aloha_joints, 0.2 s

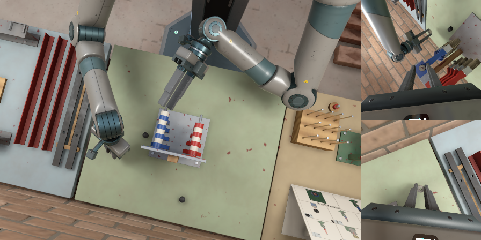R joints 27 24 -30 100 20 -97 60, 646 -262 69, 33 -10 -94, -50 -87 -8, 22. L joints 36 13 -97 131 -44 -95 -45, 457 -94 248, 92 -33 -19, 0 49 -87, 36. Torso joints 846. Base. Camera 594 -15 1166, -10 -3 -99, -22 98 -1
[0.635, 0.227, -1.699, 2.279, -0.767, -1.662, -0.790, 0.28, 0.474, 0.420, -0.521, 1.748, 0.345, -1.699, 1.056, 0.17, 0.846, 0.000, 0.000, 0.000]

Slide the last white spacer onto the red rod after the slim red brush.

[0.656, 0.226, -1.630, 2.417, -0.695, -1.701, -0.789, 0.28, 0.320, 0.468, -0.569, 2.049, 0.157, -1.657, 1.172, 0.00, 0.845, 0.000, 0.000, 0.000]
